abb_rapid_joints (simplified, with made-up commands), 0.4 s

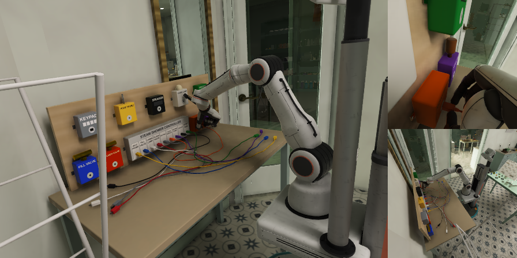R joints 11 25 89 -63 54 104, 751 -252 45, 44 -2 -90, -4 -100 0, 6, tips 23 48 154, 25 86 157, 9 64 89, -15 61 80, -31 59 73. Torso joints 326. Base. Camera -161 821 485, 65 -70 -30, -75 -65 -10
MoveAbsJ [11.4,24.7,89.2,-62.8,53.5,104.5], v10, fine, tool0;
g_MoveTo 5.5;
Set_thumb [23.0,48.0,153.8];
Set_index [25.4,85.7,156.7];
Set_middle [9.3,64.0,88.8];
Set_ring [-14.8,60.6,79.8];
Set_little [-31.4,59.0,72.5];
Set_torso [326.4];
Set_base [0.0,0.0,0.0];

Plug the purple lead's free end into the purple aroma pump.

MoveAbsJ [11.5,23.8,89.9,-62.6,53.7,104.1], v20, fine, tool0;
g_MoveTo 12.0;
Set_thumb [23.9,42.1,154.7];
Set_index [24.1,91.3,156.7];
Set_middle [9.3,62.3,102.8];
Set_ring [-14.7,57.3,91.5];
Set_little [-29.6,55.3,80.9];
Set_base [-0.2,0.0,0.0];
